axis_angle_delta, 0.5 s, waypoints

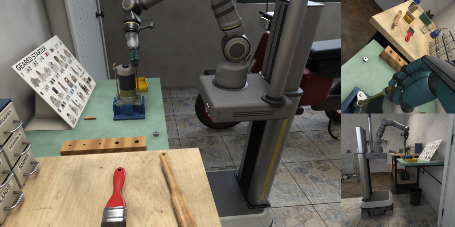R 454 1 1045, 0 0 -100, 11 99 0, 2, tips 12 32 103, 20 49 105, 5 44 104. Base. Camera 406 919 1379, -8 -84 -53, -100 10 0

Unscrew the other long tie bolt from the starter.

position: -0.1 0.0 0.0; rotation: 0.01 0.00 1.00 61.4; gripper: 0.0; thumb: 0.2 1.1 -0.3; index: -0.2 -0.8 -0.3; middle: 0.0 -0.2 -0.1
base: 0.0 0.0 0.0
